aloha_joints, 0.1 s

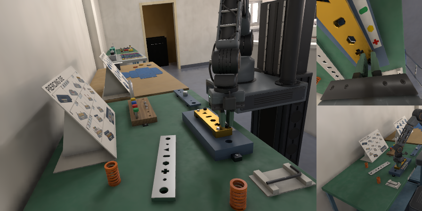R joints -54 30 116 0 34 -23, 299 327 78, 0 0 -100, -97 23 0, 12. Torso joints 569. Base. Camera 592 870 371, -14 -93 -34, -98 19 -11
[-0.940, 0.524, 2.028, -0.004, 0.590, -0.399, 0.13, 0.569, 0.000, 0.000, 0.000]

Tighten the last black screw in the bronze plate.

[-0.952, 0.523, 2.030, -0.003, 0.590, 0.120, 0.00, 0.569, 0.000, 0.000, 0.000]
